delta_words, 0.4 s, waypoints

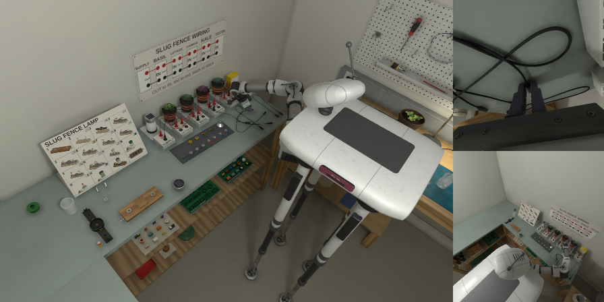R 269 1300 1483, 52 84 17, -32 0 95, 10. Base. Camera 2166, 7 76 65, 100 -9 0

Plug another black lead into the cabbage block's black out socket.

R right 1 up 17 away 1 tipnear 1 cw 3 tipleft 4 close 10 B500500500
